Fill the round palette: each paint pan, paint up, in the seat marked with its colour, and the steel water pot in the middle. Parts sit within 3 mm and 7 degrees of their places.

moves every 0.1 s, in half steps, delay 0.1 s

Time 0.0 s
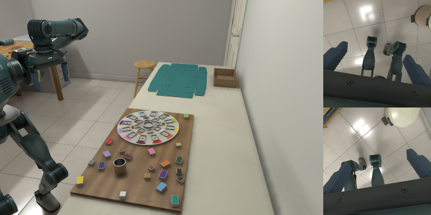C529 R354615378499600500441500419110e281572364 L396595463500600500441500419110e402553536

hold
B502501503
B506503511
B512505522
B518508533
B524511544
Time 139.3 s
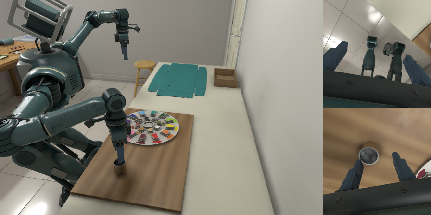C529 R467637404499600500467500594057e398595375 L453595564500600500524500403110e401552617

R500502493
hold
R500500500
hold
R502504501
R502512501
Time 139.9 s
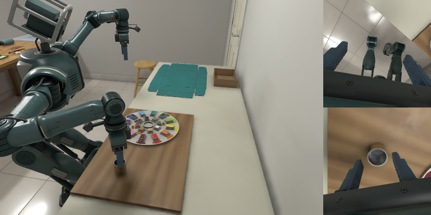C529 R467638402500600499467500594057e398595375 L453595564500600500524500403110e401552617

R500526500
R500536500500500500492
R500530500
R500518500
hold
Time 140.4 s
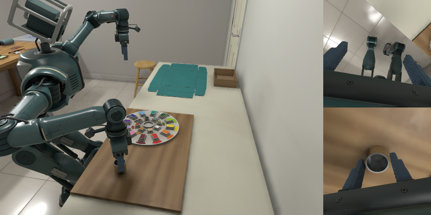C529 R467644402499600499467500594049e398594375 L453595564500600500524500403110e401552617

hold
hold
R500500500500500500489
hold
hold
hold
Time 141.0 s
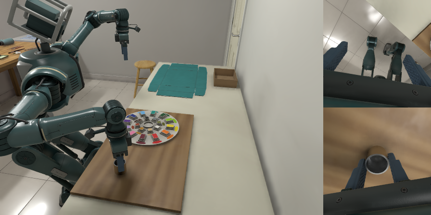C529 R467645402499600499467500594042e397594375 L453595564500600500524500403110e401552617

R500492500
R500476500500500500496
R504462512
R510456534
R519462560
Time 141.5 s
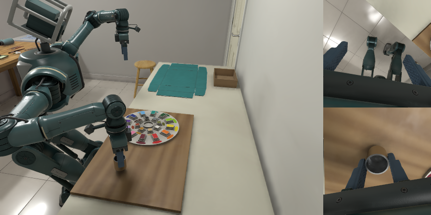C529 R468638405500600499467500594042e400594375 L453595564500600500524500403110e401552617

R527474583
R530488597
R531496602
R531500602
R530500599
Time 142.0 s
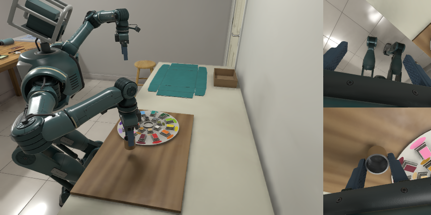C529 R475635426499600499467501594042e416595379 L453595564500600500524500403110e401552617

R530500599e586498541 Le500500500
R532500601
R532500601
R530504599
R530508597
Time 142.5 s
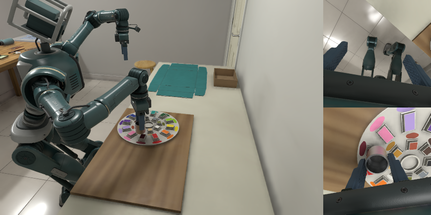C529 R482635452499600499467500594042e439596390 L453595564500600500524500403110e401552617

R529512591
R523516575
R517518556
R511516532
R505508513
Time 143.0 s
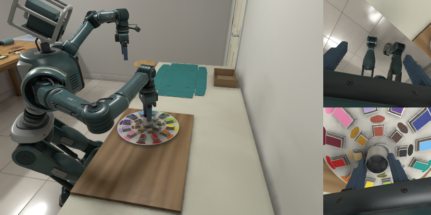C529 R488639472499600500467500594042e455598406 L453595564500600500524500403110e401552617

hold
hold
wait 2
R500504500
R500508500
R500512500
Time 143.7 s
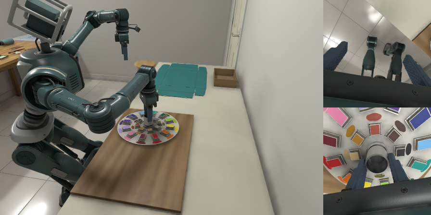C529 R489640472500600500467500594042e455598407 L453595564500600500524500403110e401552617

R500514500
R500512500
R500510500
hold
hold
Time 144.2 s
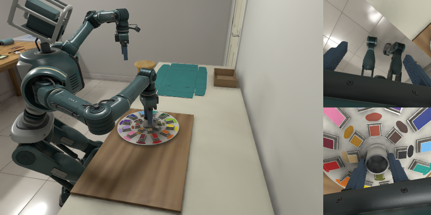C529 R489643472500600500467500594042e454599406 L453595564500600500524500403110e401552617

hold
R500500500500500500510
R500500500500500500508
hold
hold
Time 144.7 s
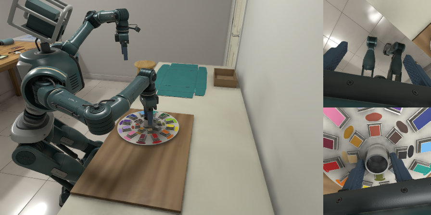C529 R489643472500600500467500594050e454599406 L453595564500600500524500403110e401552617

R500492500
R499476502
R499456502500500500513
R500440500
R496426499500500500523e502464504
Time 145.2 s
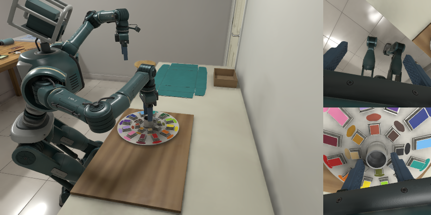C529 R489635472500600500467500594061e455596407 L453595564500600500524500403110e401552617

R485412497e496440499
R473408493500500500518e486426492
R462412491e479430488
R458426490500500500518e476442486
R459442488e478454489
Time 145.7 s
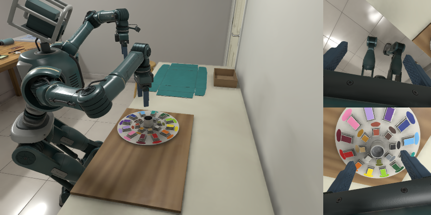C529 R482615471500600500467500594093e453583406 L453595564500600500523500403110e401552617

R467460491499500502513e481470489
R477474494e487482491
R488488496
R494496498
hold
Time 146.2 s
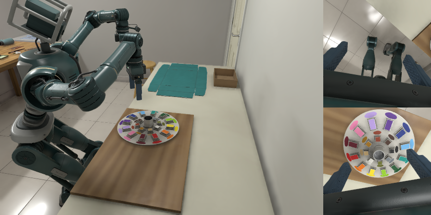C529 R476607469500600499467501594110e449576404 L453595564500600500523500403110e401552617

hold
hold
hold
hold
hold
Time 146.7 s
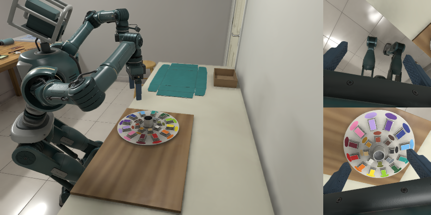C529 R476607469500600499467501594110e449576404 L453595564500600500524500403110e401552617

hold
hold
hold
hold
hold
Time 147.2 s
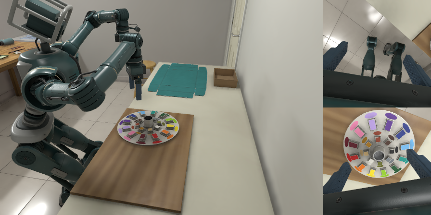C529 R476607469500600499467501594110e449576404 L453595564500600500524500403110e401552617

done
